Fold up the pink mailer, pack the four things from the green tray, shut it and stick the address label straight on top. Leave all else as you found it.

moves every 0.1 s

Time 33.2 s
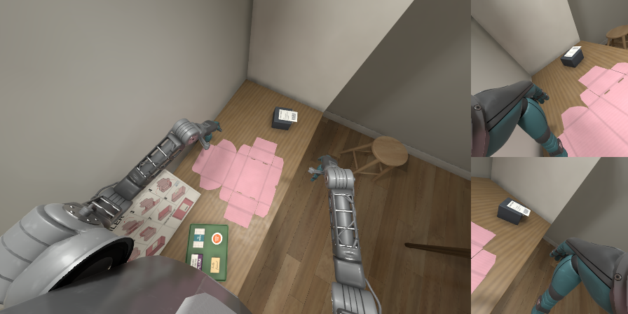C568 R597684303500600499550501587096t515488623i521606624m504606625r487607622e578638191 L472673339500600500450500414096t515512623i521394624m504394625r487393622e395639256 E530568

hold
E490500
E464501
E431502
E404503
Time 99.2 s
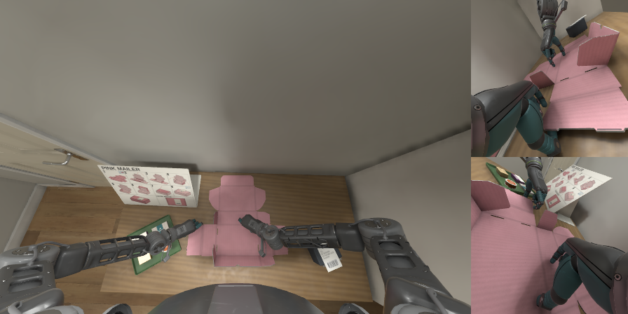C568 R517732243499600499417500556048t513504624i514590625m506543573r490540565e607626236 L445734239512599507412514455029t516484607i516423608m506456574r490460566e373611222 E500569

L519463502
L521463501
L524465500t499500500
L528466499500500501500t499500499
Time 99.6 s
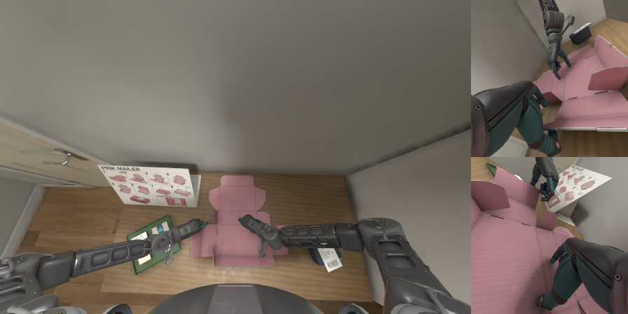C568 R517732243499600499417500556048t513504624i514590625m506543573r490540565e607626236 L453721240513599506412514455029t516484607i516423608m506456574r490460566e369606217 E500569

L532470499
L536475498t500499499
L539481497499500500500e512510524
L540487497
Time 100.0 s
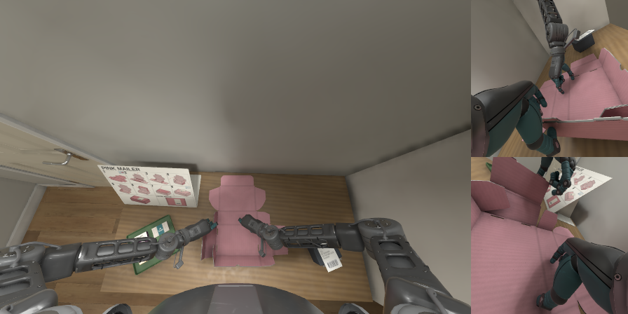C568 R516732243499600499417500556048t513504624i514590625m506543573r490540565e607626236 L467709240513599507412514455028t515483607i516423608m506456574r490460566e370607225 E500569

L515496498
L479507499t501500500
L452518501
L450526501
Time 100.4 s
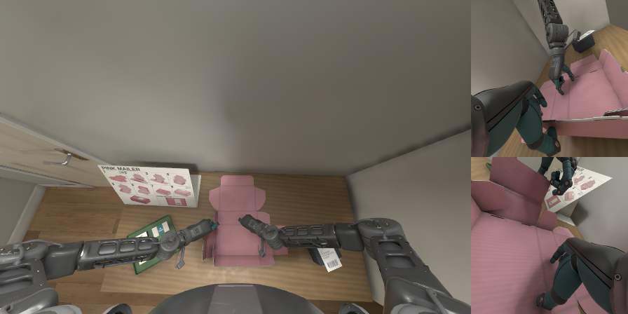C568 R516732243499600499417500556048t513504624i514590625m506543573r490540565e607626236 L465710240512599506412514455028t516483607i516423608m506456574r490460566e370606223 E500569

L452517500
L452498499500500500500e483474476
L463488499e485474485
L482492499e493486494
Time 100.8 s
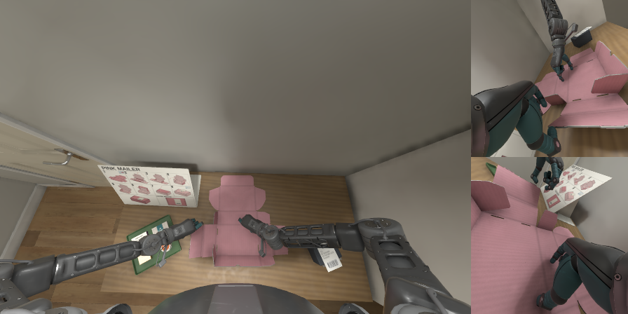C568 R516732243499600499417500556048t513504624i514590625m506543573r490540565e607626236 L447712240512599506412513455028t516483607i516423608m506456574r490460566e364598214 E500569

L497499499
hold
hold
hold
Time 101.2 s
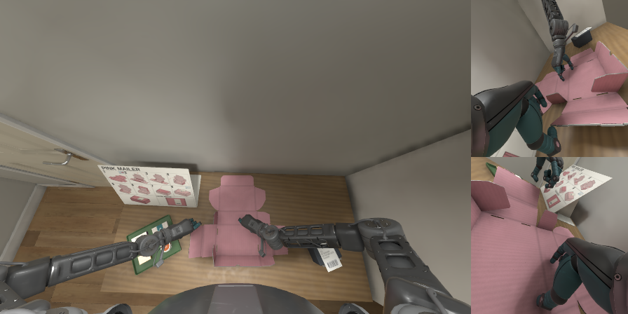C568 R516732243499600499417500556048t513504624i514590625m506543573r490540565e607626236 L447712240512599506412514455028t516483607i516423608m506456574r490460566e364597214 E500569

R504503497 L504493497500491500500t499502501i499498501
R504492497t502499500i501502500 L508487495499481501500t499507510i499489515
R507478491502504500500t501496500i500502500m500500501 L513483493498475502500t499511516i499488517e501502499
R515464478506513503500t500495500i500502500r500500501e528489470 L518484498498474502500t498511515e504509501
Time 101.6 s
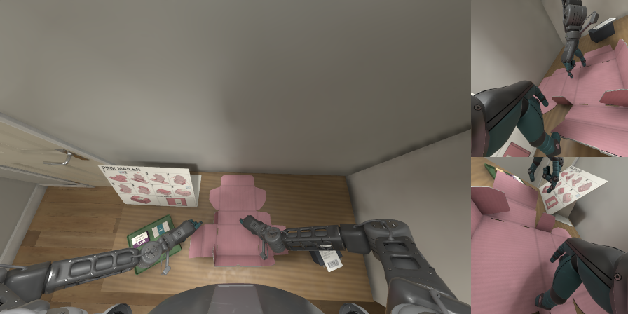C568 R519726241500600501420499559051t515502624i515593625m506543573r490540565e610624235 L450706239509599508426512434043t515492619i515411623m506456574r490460566e363597213 E500569

R524459462508521506500i500502500m500500501e533488452 L526487502498476502500t502507508i500497504
R527459454510524508500i500501500m500500501e530488447 L534493506497481503500t502502502
R526464454511525508500e521491450 L542499514496487504500t502501501
R525472450511525508500e511496454 L550504520496492504500
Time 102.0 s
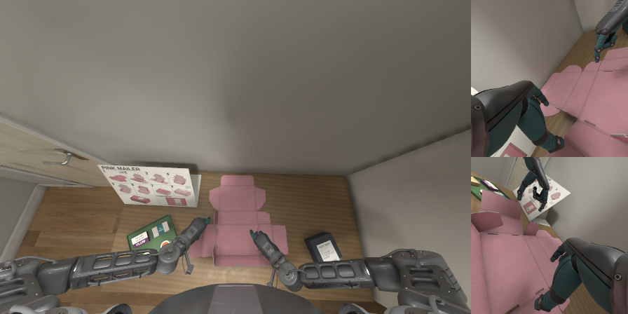C568 R528711224493599515444483581055t515499624i515595625m506543574r490540566e622620216 L465704242504600505444506418048t517496625i515409625m506456574r490460566e369607215 E500569

R525480445511525508500e501502457 L552509522496495503500t498501500
R524488440512524508500e492508457 L549515522496496502500
R519493448510520507500e488510464 L540524519497497502500
R510497470506512504500 L530534513498498502500
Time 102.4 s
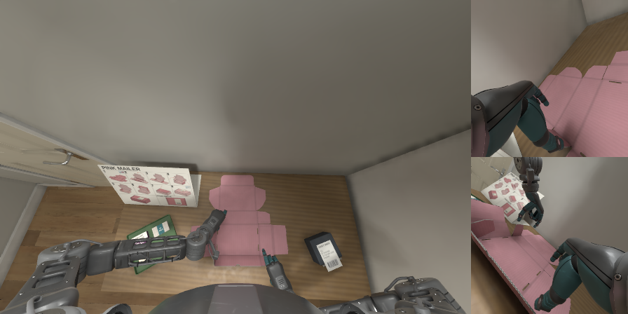C568 R537706204490594531472467590055t515499624i515595625m506543574r490540566e620622200 L483711250500600500448500415049t515497624i515410625m506456574r490460566e384624223 E500569

R504499492 L519545509499499501500
L509554505e528520501
L502549501
L499528500500500500500
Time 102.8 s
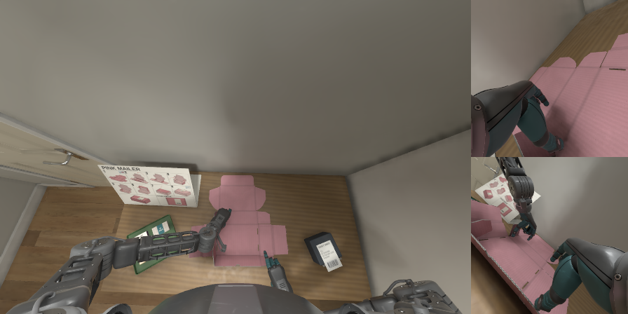C568 R537706203490594533473466590055t515499624i515595625m506543574r490540566e619622198 L487730251500600499449499414049t515497624i515410625m506456574r490460566e396633223 E500569

hold
hold
L500500500
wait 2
L501500500
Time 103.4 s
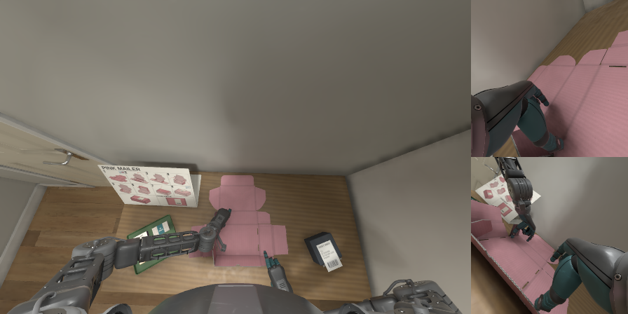C568 R537706203490594532473466590055t515499624i515595625m506543574r490540566e619622198 L486731251499600499449499414049t515497624i515410625m506456574r490460566e397633223 E500569

hold
L501500501
hold
hold
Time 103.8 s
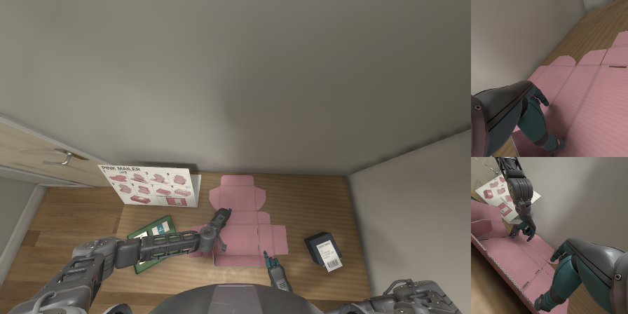C568 R537706203490594532473466590055t515499624i515595625m506543574r490540566e619622198 L487731252499600499449499414049t515497624i515410625m506456574r490460566e397633223 E500569

hold
L500501500
L500507500
L500513500
L500514499
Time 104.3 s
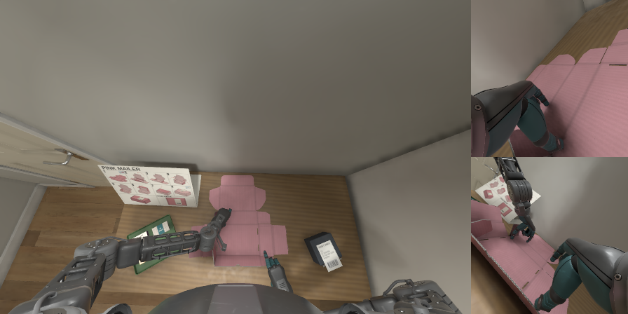C568 R537706203490594532473466590055t515499624i515595625m506543574r490540566e619622198 L487733252500600500448500414048t515497624i514411625m506456574r490460566e398634223 E500569

L499513499
L498514498i502497500
L497515498
L497515497t501497501i502494501
Lt501496501i503494501
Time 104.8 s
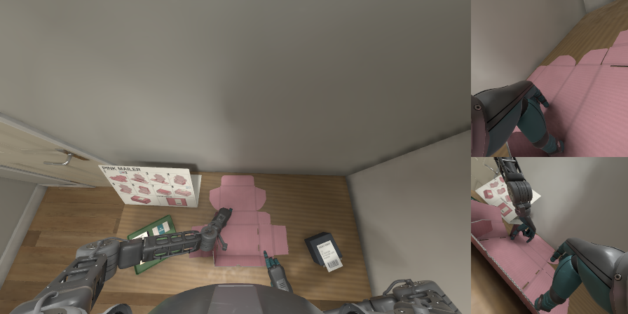C568 R537707203490594532473466590055t515499624i515595625m506543574r490540566e619623198 L488733252501600500449501414050t514500624i514414625m506456574r490460566e399635222 E500569

Lt501495501i503493501
Li504492500
Lt502494501i504491500
R502504500t500504500i500498500 Li504490500
R503515501499499500500t501513501i501488501m500500498r500500498 L498516497i504490500
